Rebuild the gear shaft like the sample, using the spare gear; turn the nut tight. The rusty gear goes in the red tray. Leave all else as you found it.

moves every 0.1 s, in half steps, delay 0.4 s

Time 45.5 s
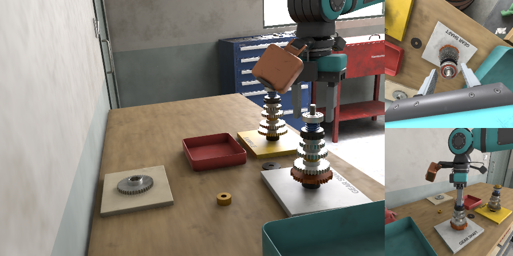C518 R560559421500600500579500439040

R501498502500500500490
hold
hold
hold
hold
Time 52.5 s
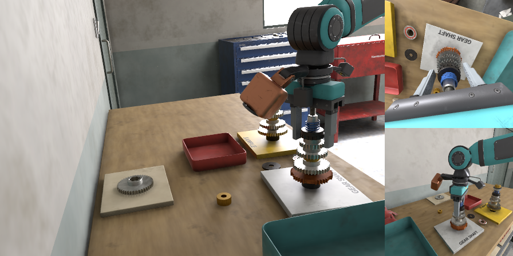C518 R560572421500600500561500421066

R502496501500500500490
hold
hold
hold
hold
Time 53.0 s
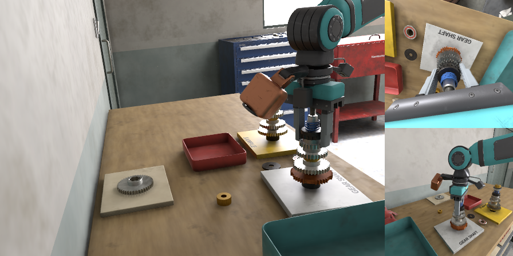C518 R560572421500600500561500421051

R503486502
R503472502
R503446502
R503422500
R503400500
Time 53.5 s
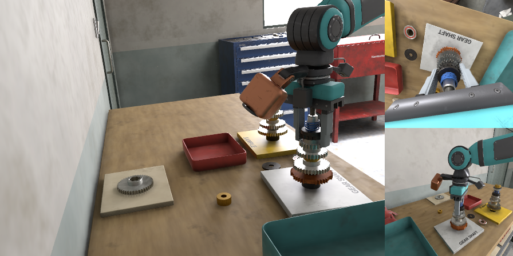C518 R560572421501600500561500421051

R503386500
R503384502
R500390503
R492408497
R479428488
